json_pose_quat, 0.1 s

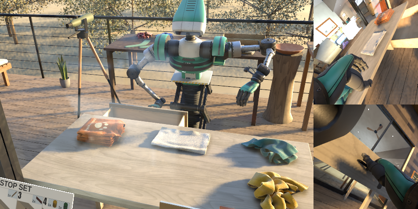R 241 -238 657, 83 -5 -56, 56 -4 83, 0, tips 65 96 80, 14 90 126, 4 86 112, -13 82 116, -25 35 89. L 452 392 955, 12 -11 -99, -78 60 -16, 35, tips 15 -22 124, 21 -72 125, 4 -72 125, -12 -72 122, -28 -74 110. Base. Camera 2069 416 1733, -85 -29 -45, -30 95 -4
{"right": {"position": [0.241, -0.238, 0.657], "rotation": [0.339, 0.644, 0.606, 0.322], "gripper": 0.000, "thumb": [0.065, 0.096, 0.080], "index": [0.014, 0.090, 0.126], "middle": [0.004, 0.086, 0.112], "ring": [-0.013, 0.082, 0.116], "little": [-0.025, 0.035, 0.089]}, "left": {"position": [0.452, 0.392, 0.955], "rotation": [0.029, -0.439, 0.895, -0.075], "gripper": 0.035, "thumb": [0.015, -0.022, 0.124], "index": [0.021, -0.072, 0.125], "middle": [0.004, -0.072, 0.125], "ring": [-0.012, -0.072, 0.122], "little": [-0.028, -0.074, 0.110]}, "base": [0.000, 0.000, 0.000]}

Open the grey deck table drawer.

{"right": {"position": [0.228, -0.239, 0.652], "rotation": [0.344, 0.645, 0.602, 0.322], "index": [0.013, 0.083, 0.127], "middle": [0.005, 0.085, 0.111], "ring": [-0.012, 0.073, 0.114]}, "left": {"position": [0.451, 0.392, 0.955], "rotation": [0.030, -0.439, 0.895, -0.075], "gripper": 0.034, "thumb": [0.015, -0.021, 0.125], "index": [0.020, -0.072, 0.125]}}
